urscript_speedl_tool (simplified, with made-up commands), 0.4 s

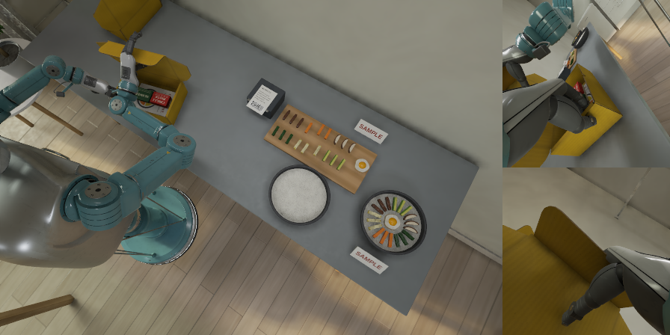R -441 826 673, 27 38 88, 11 -93 36, 96, tips 15 -12 123, 21 106 124, 4 106 126. L -615 994 592, 19 97 16, -94 14 30, 4, tips 15 -37 124, 21 -55 125, 4 -57 125. Base. Camera 1066, -4 96 26, 100 5 0

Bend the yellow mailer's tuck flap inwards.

right: speedl(in_tool([0.000, -0.054, 0.010, -0.04, -0.01, 0.01]), a=5)
right: rq_move(0)
right: set_thumb([0.000, 0.000, 0.000])
right: set_index([0.000, 0.000, 0.000])
right: set_middle([0.000, 0.000, 0.000])
left: speedl(in_tool([0.000, 0.000, 0.000, 0.00, 0.00, 0.00]), a=5)
left: rq_move(255)
left: set_thumb([0.000, 0.000, 0.000])
left: set_index([0.000, 0.000, 0.000])
left: set_middle([0.000, 0.000, 0.000])
set_base([0.000, 0.000, 0.000])
